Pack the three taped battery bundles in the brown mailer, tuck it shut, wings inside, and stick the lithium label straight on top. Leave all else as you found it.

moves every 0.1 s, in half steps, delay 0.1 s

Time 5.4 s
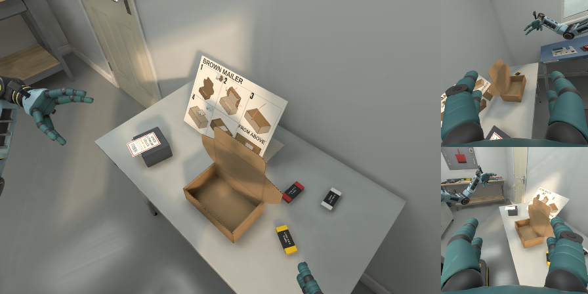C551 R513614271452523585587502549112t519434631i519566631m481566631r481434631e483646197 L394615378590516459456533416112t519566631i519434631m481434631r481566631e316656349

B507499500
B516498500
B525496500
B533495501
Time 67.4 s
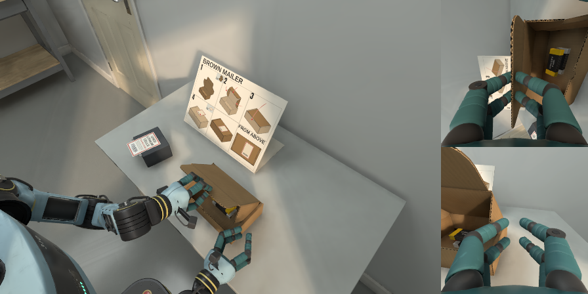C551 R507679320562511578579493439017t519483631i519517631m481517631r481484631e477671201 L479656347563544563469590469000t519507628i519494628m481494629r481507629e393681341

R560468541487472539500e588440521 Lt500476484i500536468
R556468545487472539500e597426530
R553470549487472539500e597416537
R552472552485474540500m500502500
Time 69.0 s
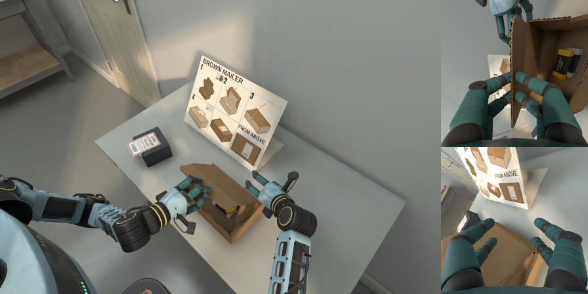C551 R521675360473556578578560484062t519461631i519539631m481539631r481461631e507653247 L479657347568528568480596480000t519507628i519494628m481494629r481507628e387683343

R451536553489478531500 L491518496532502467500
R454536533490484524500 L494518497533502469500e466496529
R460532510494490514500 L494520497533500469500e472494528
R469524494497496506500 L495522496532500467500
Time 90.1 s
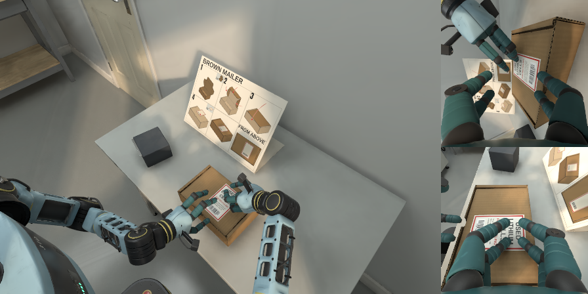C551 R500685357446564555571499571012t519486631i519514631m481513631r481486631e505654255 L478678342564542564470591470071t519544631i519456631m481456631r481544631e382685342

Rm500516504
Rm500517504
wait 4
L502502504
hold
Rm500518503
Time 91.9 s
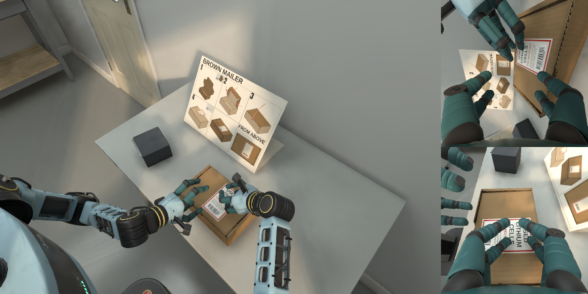C551 R495682354448566555573500569012t519486631i519514631m481530634r481486631e506654250 L472674352562547563470588463072t519544631i519456631m481456631r481544631e377685347

R443516483493516495500 L443500628480492501500e432484547
R465530489 L448502620482492500500e439482544
R484534495497504499500m500497499 L456502605485492501500e449482536
R494528497 L468500571
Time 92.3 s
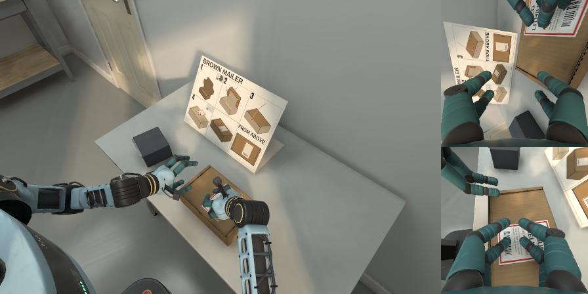C551 R485683351457570556579500561012t519486631i519514631m481516632r481486631e506655244 L462674373559555559471583452072t519544631i519456631m481456631r481544631e365682354

R496512497 L482500539496496500500
R498492496
R503474494498502501500t500494500i500506500m500506500r500493500
R523458479498508501500t500491500i500509500m500509500r500491500
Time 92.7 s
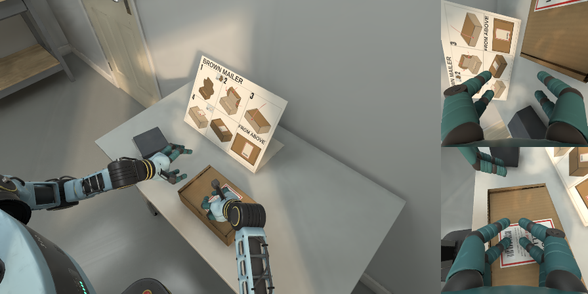C551 R484686351458571556579499561012t519486631i519514631m481516631r481486631e506656244 L458674382558557558472581448072t519544631i519456631m481456631r481544631e361681357

R542452460500516500500m500508500 L497498499
R564458437500522500500e515470426
R580470424500528500500m500501500e511466410
R589476416501532502500e507462401
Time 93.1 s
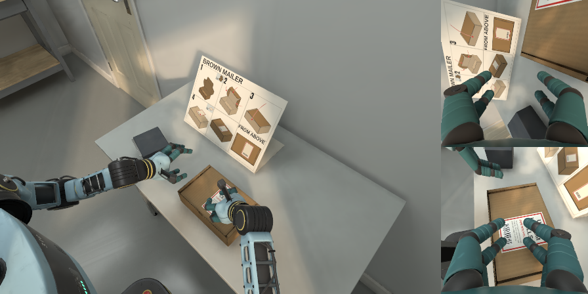C551 R490679345462571559584500554029t519477631i519522631m481523631r481478631e508652237 L458674382558557558473581448072t519544631i519456631m481456631r481544631e361681357

R591480415500532500500
R587482420500532500500
R577482427500528500500
R551488450500518500500
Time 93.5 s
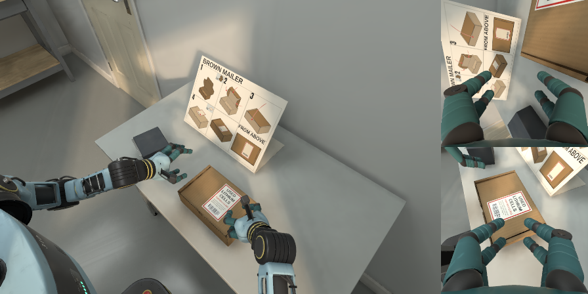C551 R506675332473570566593500538030t519477631i519523631m481523631r481477631e509646221 L458674382558557558473581448072t519544631i519456631m481456631r481544631e361681357

hold
hold
hold
hold
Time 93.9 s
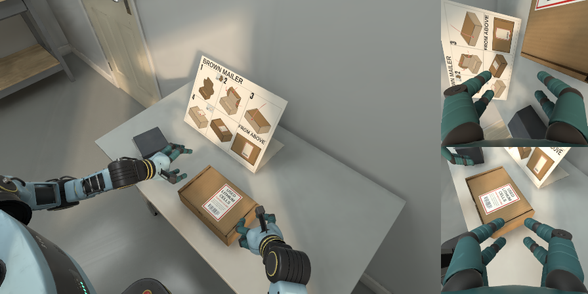C551 R513674326478570568595500530030t519477631i519523631m481523631r481477631e508642214 L458674382558557558473581448072t519544631i519456631m481456631r481544631e361681357

hold
hold
hold
L496498497
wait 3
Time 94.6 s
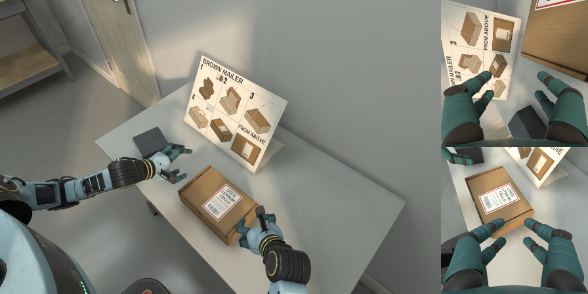C551 R513674326478570568595500530030t519477631i519523631m481523631r481477631e508642214 L458674382558557558473581448072t519544631i519456631m481456631r481544631e361681357

L497500499
hold
hold
hold
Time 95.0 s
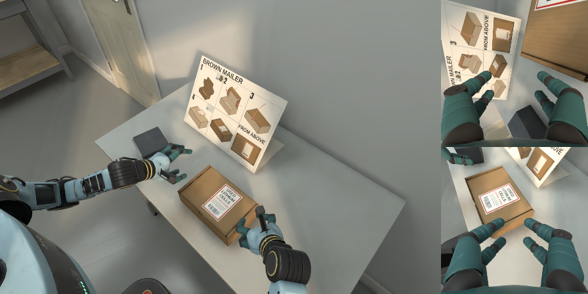C551 R513674326478570568595500530030t519477631i519523631m481523631r481477631e508642214 L458674382558557558473581448072t519544631i519456631m481456631r481544631e361681357

hold
hold
hold
hold
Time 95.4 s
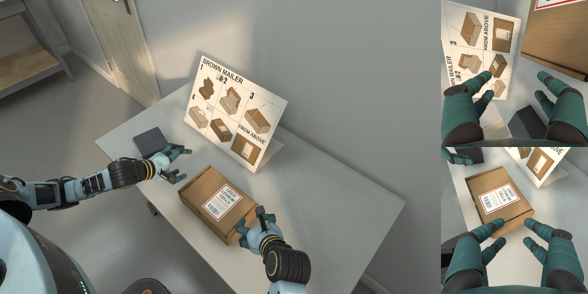C551 R513674326478570568595500530030t519477631i519523631m481523631r481477631e508642214 L458674382558557558473581448072t519544631i519456631m481456631r481544631e361681357

done
